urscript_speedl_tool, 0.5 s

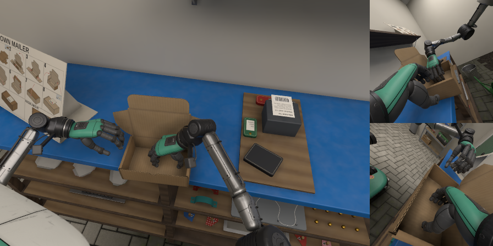R -59 697 436, -1 100 2, -99 -1 15, 61, tips 14 8 124, 21 83 125, 4 84 125, -13 84 121, -28 87 109. L -230 628 451, 59 80 -10, -81 59 -6, 45, tips 15 -17 124, 21 -76 125, 4 -77 125, -13 -78 121, -28 -80 109. Base. Camera 1513, 0 74 67, 100 0 0

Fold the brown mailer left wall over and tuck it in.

speedl(in_tool([0.000, 0.000, 0.000, 0.00, 0.00, 0.00]), a=5) # right
rq_move(98) # right
set_thumb([0.000, 0.000, 0.000]) # right
set_index([0.000, 0.000, 0.000]) # right
set_middle([0.000, 0.000, 0.000]) # right
set_ring([0.000, 0.000, 0.000]) # right
set_little([0.000, 0.000, 0.000]) # right
speedl(in_tool([-0.034, 0.025, -0.075, 0.12, 0.12, -0.69]), a=5) # left
rq_move(136) # left
set_thumb([0.000, 0.000, 0.000]) # left
set_index([0.000, 0.000, 0.000]) # left
set_middle([0.000, 0.000, 0.000]) # left
set_ring([0.000, 0.000, 0.000]) # left
set_little([0.000, 0.000, 0.000]) # left
set_base([0.000, 0.000, 0.000])
